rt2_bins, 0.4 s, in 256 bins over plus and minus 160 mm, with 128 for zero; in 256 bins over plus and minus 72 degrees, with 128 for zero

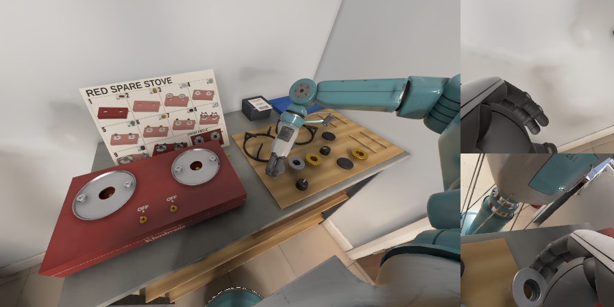R 413 -294 891, 0 0 -100, -50 86 0, 49, tips 15 15 124, 24 78 125, 7 79 125. L 544 522 1007, 0 0 -100, -95 -31 0, 22, tips 15 -28 124, 23 -65 125, 7 -65 125. Base. Head -23 46. Camera 179 -31 1276, 64 -27 -72, -39 -92 0

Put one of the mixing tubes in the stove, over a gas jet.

0 137 170 170 128 128 114 164 128 128 128 128 128 128 128 128 128 128 128 128 128 128 128 195 128 128 128 128 128 128 128 128 128 128 128 128 128 128
